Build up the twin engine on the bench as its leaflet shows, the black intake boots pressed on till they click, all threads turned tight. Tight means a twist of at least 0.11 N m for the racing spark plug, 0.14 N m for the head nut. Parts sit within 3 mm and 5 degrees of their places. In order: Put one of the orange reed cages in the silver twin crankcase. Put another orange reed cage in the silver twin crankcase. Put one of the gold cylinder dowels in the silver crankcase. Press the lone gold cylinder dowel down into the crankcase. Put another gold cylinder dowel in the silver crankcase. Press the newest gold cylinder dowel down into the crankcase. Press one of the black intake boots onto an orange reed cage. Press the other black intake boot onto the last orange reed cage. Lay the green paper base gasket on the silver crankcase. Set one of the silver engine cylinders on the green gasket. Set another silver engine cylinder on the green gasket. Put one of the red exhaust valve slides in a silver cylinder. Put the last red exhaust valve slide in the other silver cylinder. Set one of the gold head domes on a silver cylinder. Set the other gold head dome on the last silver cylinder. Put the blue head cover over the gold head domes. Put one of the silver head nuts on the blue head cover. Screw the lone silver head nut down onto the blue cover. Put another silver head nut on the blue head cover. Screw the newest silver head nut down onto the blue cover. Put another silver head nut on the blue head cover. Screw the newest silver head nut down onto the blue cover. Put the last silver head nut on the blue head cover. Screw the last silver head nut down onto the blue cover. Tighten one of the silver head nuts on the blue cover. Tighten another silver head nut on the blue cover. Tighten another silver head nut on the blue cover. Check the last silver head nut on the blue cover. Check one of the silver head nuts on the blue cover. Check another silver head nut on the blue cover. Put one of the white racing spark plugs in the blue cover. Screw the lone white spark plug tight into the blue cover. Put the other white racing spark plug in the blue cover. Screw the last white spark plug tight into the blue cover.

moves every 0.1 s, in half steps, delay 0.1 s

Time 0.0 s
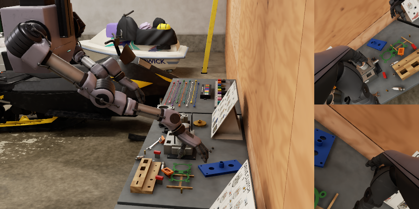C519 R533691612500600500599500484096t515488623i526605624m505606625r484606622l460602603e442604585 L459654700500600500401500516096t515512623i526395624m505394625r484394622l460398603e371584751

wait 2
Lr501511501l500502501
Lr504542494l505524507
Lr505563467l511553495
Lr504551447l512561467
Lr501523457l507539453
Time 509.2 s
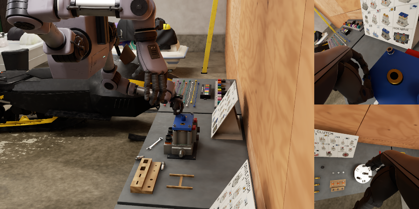C519 R489574502464589529561546436096t515488623i526605624m505606625r484606622l460602603e410516497 L524694754500600500454500411003t516468608i522443609m505456567r489460559l473462554e431630728

Li501495500m500500503r500500503l500500502
Li500496500m500500503l500500502
Lr500500502l500500502
Lm500500502r500500502l500500502
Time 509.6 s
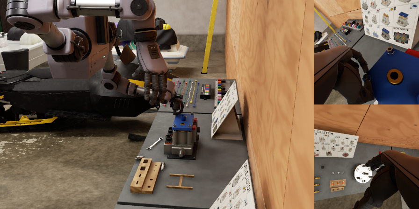C519 R489574502464589529561546436096t515488623i526605624m505606625r484606622l460602603e410516497 L524694754500600500454500411009t516471608i522437609m505457571r489460562l473462556e431630728

Lm500500502r500500502l500500502
hold
Lr500500501l500500501
Lm500500501r500500501l500500501
Lm500500501r500500501
Lm500500501r500500501
Lt499500501m500500501
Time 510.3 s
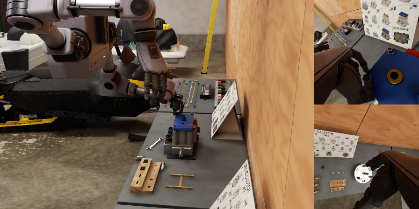C519 R489574502464589529561546436096t515488623i526605624m505606625r484606622l460602603e410516497 L524694754500600500454500411010t516471608i522437609m505457573r489460565l473462559e431630728

hold
L500500500
hold
Li500499501
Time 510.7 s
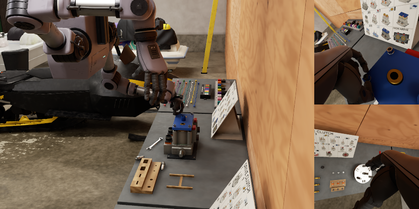C519 R489574502464589529561546436096t515488623i526605624m505606625r484606622l460602603e410516497 L524694754500600500454500411009t515471608i522437609m505457574r489460565l473462559e431630728

hold
hold
L501480492500498500500t501500500
L504458480500492500500
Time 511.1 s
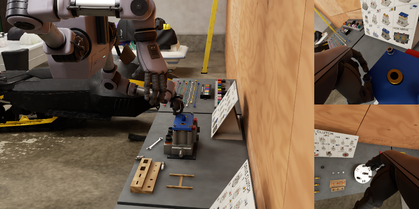C519 R489574502464589529561546436096t515488623i526605624m505606625r484606622l460602603e410516497 L524694754500600500454500411010t515471609i522436610m505457574r489460565l473462559e431630728

L514446449500480500500
L522446416500468500500
L526462392500462502500r500500501
L529474383500458502500
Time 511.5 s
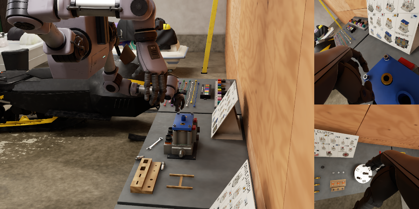C519 R489574502464589529561546436096t515488623i526605624m505606625r484606622l460602603e410516497 L527684744501600500467500406010t516472609i522436610m505457574r489460565l473462559e435634721

L531488377500458502500
L531498375500458500500
L529512375500458500500
L525526388500462500500
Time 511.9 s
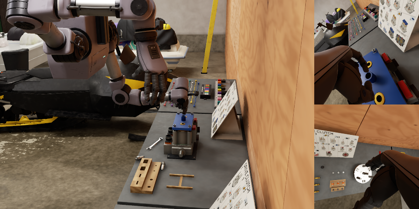C519 R489574502464589529561546436096t515488623i526605624m505606625r484606622l460602603e410516497 L533680719500600500497500400010t516471609i522436610m505457574r489460566l473462559e450641692

L517542429500472502500
L506552473498484500500
L500536498
hold
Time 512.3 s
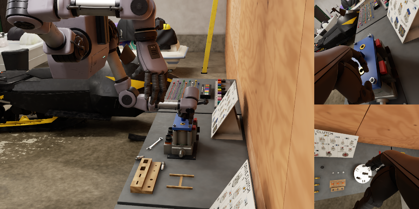C519 R489574502464589529561546436096t515488623i526605624m505606625r484606622l460602603e410516497 L536689703500600500519500402010t516471609i522436610m505457574r489460566l473462559e459639677

hold
L500500502
hold
hold
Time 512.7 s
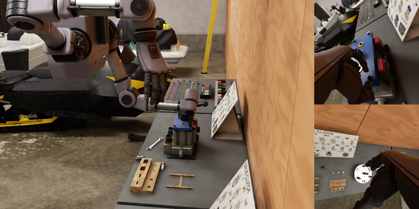C519 R489574502464589529561546436096t515488623i526605624m505606625r484606622l460602603e410516497 L536690703500600500519500402010t516471609i522436610m505457574r489460566l473462559e459639677

L500508500500520500500
L502514502500538500500t500498500i500502500
L498518502500546502500t499495500i499505500
L500516502502544500500i499506500
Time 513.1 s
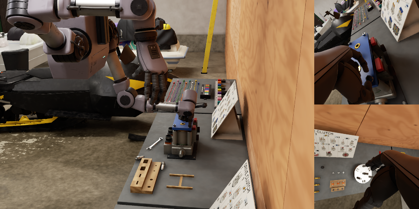C519 R489574502464589529561546436096t515488623i526605624m505606625r484606622l460602603e410516497 L536692703500600500501500400009t516471609i522437610m505457574r489460566l473462559e454640678

L500510500502528498500i500506500
L500504500500510498500t500502500i499506500
Li499505500
L500502500500504500500t501497498i500504497r500500499
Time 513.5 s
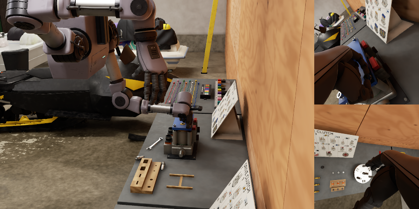C519 R489574502464589529561546436096t515488623i526605624m505606625r484606622l460602603e410516497 L536693703500600500484500401003t515468609i522443610m505457574r489460566l473462559e450641678

L500502500500524500500t502485493i499511492m500500498r500500497l500500498
L500502500500546500500t504477488i499517486m500500497
L502500500500558500500t504477488i499520485m500500497r500500497l500500497
L502500500500558500500t504476487i498521484m500500497r500500497
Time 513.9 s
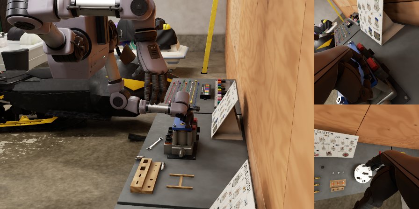C519 R489574502464589529561546436096t515488623i526605624m505606625r484606622l460602603e410516497 L537694704500600500467500405001t515467608i522444609m505457572r489460564l473462558e446642680

L502500500500558500500m500500497r500500497l500500498
L502502500500560500500m500500497r500500497l500500498
L502502500500558500500m500500497r500500497l500500498
L502502500498558500500
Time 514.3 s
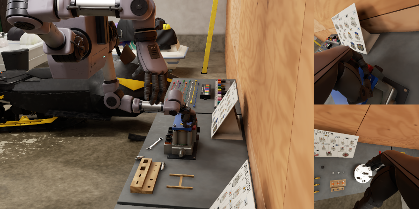C519 R489574502464589529561546436096t515488623i526605624m505606625r484606622l460602603e410516497 L537693704500600501430500428001t515466608i522444610m505457568r489460560l473462555e438643686

L502502500498560500500m500500497r500499498l500499498
L502502500500558500500
L502502500500558500500
L502502500500554500500t503482490i499517488m500500499r500499499
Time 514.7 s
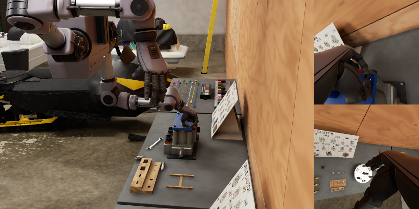C519 R489574502464589529561546436096t515488623i526605624m505606625r484606622l460602603e410516497 L538693704500600500407500464001t515466609i522445610m505456565r488459558l473462553e433642696

L500502500500534500500t501493497i500506497m500499500r500500499
L500502500500514500500t499500500i500499500m500500501r500501500
Lt499501500r500501501
hold
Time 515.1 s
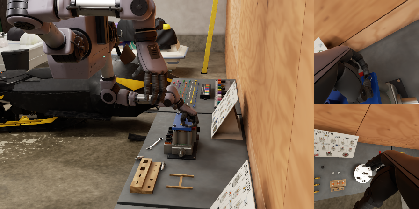C519 R489574502464589529561546436096t515488623i526605624m505606625r484606622l460602603e410516497 L538693704500600500401500490001t515466609i522444610m505456565r488459557l473461552e432641702

Lt500503500i500496500m500500502r500500503l500501502
Lt501505500i501494500m500500504r500500504l500501503
Lt501505500i501493500m500500506r500500505l500501505
Lm500500505r500500505l500500504
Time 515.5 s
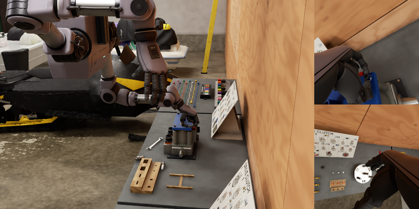C519 R489574502464589529561546436096t515488623i526605624m505606625r484606622l460602603e410516497 L538694704500600500401500490006t515469608i522441610m505457567r489460560l473462554e432641703

Lt500501500m500500504r500500504l500500503
Lt500499500m500500503l500500502
hold
Lr500500501l500500501
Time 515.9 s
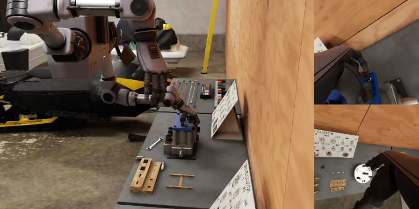C519 R489574502464589529561546436096t515488623i526605624m505606625r484606622l460602603e410516497 L538694704500600500401500490010t516471608i522436610m505457574r489460565l473463559e432641702

hold
hold
hold
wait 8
L498500500500466500500
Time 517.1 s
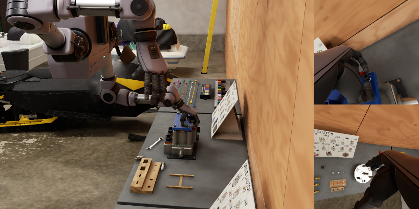C519 R489574502464589529561546436096t515488623i526605624m505606625r484606622l460602603e410516497 L538694704500600500401500490010t516471608i522436610m505457574r489460566l473463559e432641702

L498500500500430500500
L498502496500414500500
L498500498500414500500
L498500498500414500500
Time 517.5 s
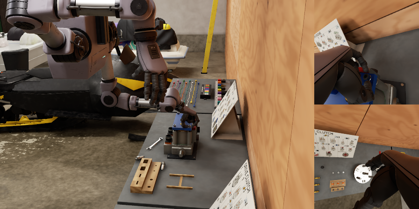C519 R489574502464589529561546436096t515488623i526605624m505606625r484606622l460602603e410516497 L537694704500600499416500445010t515471608i522435610m505457574r489460566l473463559e434642693

L496502498502414500500t500499501i500502500
L496500500502414500500t500496500i500505500
L498500498500420502500
L498500500500448502500i500505500
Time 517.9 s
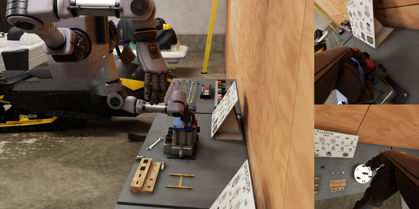C519 R489574502464589529561546436096t515488623i526605624m505606625r484606622l460602603e410516497 L537694703501600500465500406006t515469608i522438610m505457574r489460566l473463559e444642681

L500500500t500498500i499505500
Lt500502500i499505500
L500500500500504500500i499505500
L500502500500522500500i499505500
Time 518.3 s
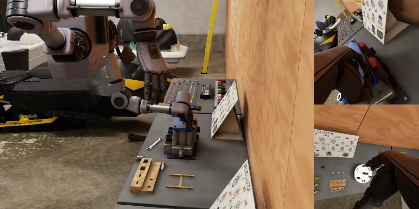C519 R489574502464589529561546436096t515488623i526605624m505606625r484606622l460602603e410516497 L537693703500600500479500402003t515468608i522444610m505457574r489460566l473463559e449641679

L500502502500544500500t501496499i500504498
L500502500500554500500t501487495i499510493m500500497r500500497l500500498
L500502498500558500500t503480491i499515488
L500502500500558500500t503475486i498521483m500500497r500500497l500500497
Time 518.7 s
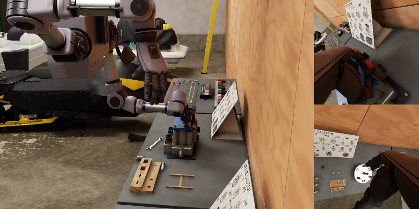C519 R489574502464589529561546436096t515488623i526605624m505606625r484606622l460602603e410516497 L537693704500600500450500413001t515468608i522445610m505457573r489460565l473462558e444642682

L500502500500558500500t504475486i498522482m500500497r500500497
L500502500500558500500m500500497r500500497l500500498
L500502500500554500500t503481490i498518487m500500498r500500498
L500502500500536500500t501493497i500507496m500500501r500500501l500499500
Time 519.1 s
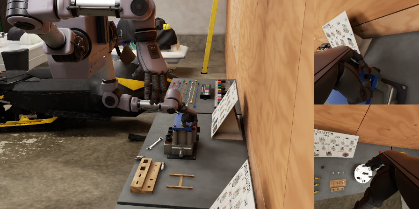C519 R489574502464589529561546436096t515488623i526605624m505606625r484606622l460602603e410516497 L537693704500600500419500441001t515467609i522445610m505457569r489460561l473462556e436643689

Lt499500500i500500499m500500502r500500502l500500501
Lt499501500i500499500
hold
Lt500502500i500497500m500500501r500500501l500500501
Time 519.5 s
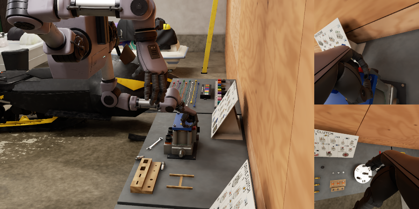C519 R489574502464589529561546436096t515488623i526605624m505606625r484606622l460602603e410516497 L537693704500600500414500450003t515468609i522444610m505457570r489460562l473462556e434643692

Lt500504500i500494500m500500502
Lt501505500i501492500m500500502r500500502l500500502
Lm500500502r500500502l500500502
Lt500502500i500497500m500500502r500500502
